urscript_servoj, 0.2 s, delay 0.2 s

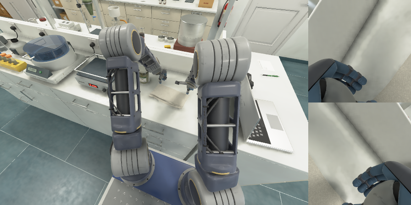R joints -31 34 -18 112 -55 3 76, 725 3 44, -3 0 -100, 100 -5 -3, 30, tips 13 18 105, 18 60 105, 3 61 105, -11 61 102. L joints 28 38 21 105 26 8 -53, 758 198 43, -3 1 -100, -97 24 3, 29, tips 12 -18 104, 17 -60 106, 3 -60 106, -10 -61 102. Torso joints 552. Camera 132 26 635, 57 21 -80, 35 -94 0
servoj([-0.5405, 0.5931, -0.3097, 1.9531, -0.9535, 0.0559, 1.3187]) # right
rq_move(160) # right
set_thumb([0.013, 0.018, 0.105]) # right
set_index([0.018, 0.060, 0.105]) # right
set_middle([0.003, 0.061, 0.105]) # right
set_ring([-0.011, 0.061, 0.102]) # right
servoj([0.4803, 0.6630, 0.3616, 1.8322, 0.4478, 0.1346, -0.9219]) # left
rq_move(162) # left
set_thumb([0.012, -0.018, 0.104]) # left
set_index([0.017, -0.060, 0.106]) # left
set_middle([0.003, -0.060, 0.106]) # left
set_ring([-0.010, -0.061, 0.102]) # left
set_torso([0.552])

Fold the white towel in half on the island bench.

servoj([-0.6038, 0.6399, -0.3932, 1.9573, -0.9413, -0.0034, 1.3412]) # right
rq_move(161) # right
set_index([0.018, 0.061, 0.105]) # right
servoj([0.4948, 0.6978, 0.3823, 1.8360, 0.4419, 0.0985, -0.9339]) # left
rq_move(161) # left
set_thumb([0.012, -0.018, 0.105]) # left
